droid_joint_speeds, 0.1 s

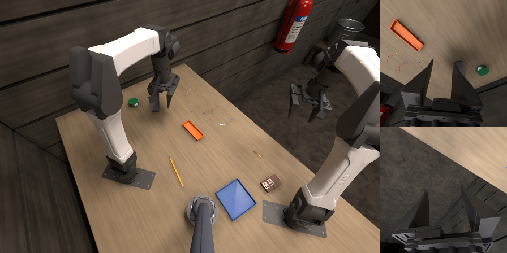R joints -1 26 72 83 87 -1, 398 -297 128, -1 5 -100, -1 100 5, 75. L joints 12 10 90 81 90 11, 324 236 140, 0 -1 -100, 2 100 -1, 46. Head 14 55. Camera -90 18 635, 56 14 -82, 25 -97 0

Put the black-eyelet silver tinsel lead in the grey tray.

[0.00, 0.00, 0.00, 0.00, 0.00, 0.00, 0.00, 0.27, 0.59, -0.27, -0.34, 0.02, 0.34, 0.56, 0.00, 0.00]
